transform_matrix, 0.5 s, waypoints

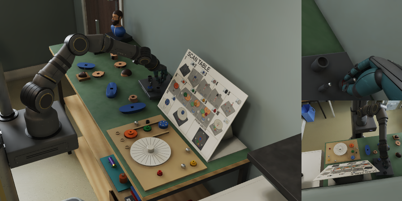R 659 106 47, 6 -1 -100, 95 31 5, 6, tips 13 30 105, 20 49 105, 5 49 105. Base. Camera -102 -1350 1037, 36 75 -56, 90 -44 0
matrix: -0.310 0.949 0.058 0.659 0.950 0.311 -0.011 0.106 -0.029 0.052 -0.998 0.047; gripper: 0.006; thumb: 0.013 0.030 0.105; index: 0.020 0.049 0.105; middle: 0.005 0.049 0.105
base: 0.000 0.000 0.000

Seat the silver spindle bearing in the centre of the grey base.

matrix: -0.312 0.949 0.042 0.658 0.950 0.313 -0.016 0.106 -0.028 0.035 -0.999 0.026; gripper: 0.013; thumb: 0.014 0.025 0.105; index: 0.020 0.049 0.104; middle: 0.006 0.053 0.107
